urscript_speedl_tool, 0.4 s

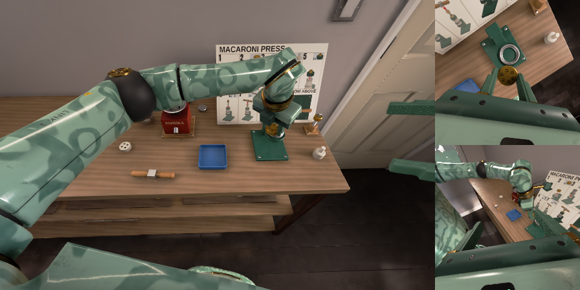R 276 198 178, -83 34 44, 44 -9 89, 110. L 167 383 372, 21 95 21, 71 0 -70, 40. Base. Camera 1381, 0 78 62, 100 0 0

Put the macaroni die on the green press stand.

speedl(in_tool([0.000, 0.000, 0.000, 0.00, 0.00, 0.00]), a=5) # right
rq_move(0) # right
speedl(in_tool([0.037, -0.002, 0.026, 0.00, 0.00, 0.00]), a=5) # left
rq_move(194) # left
set_base([0.000, 0.000, 0.000])
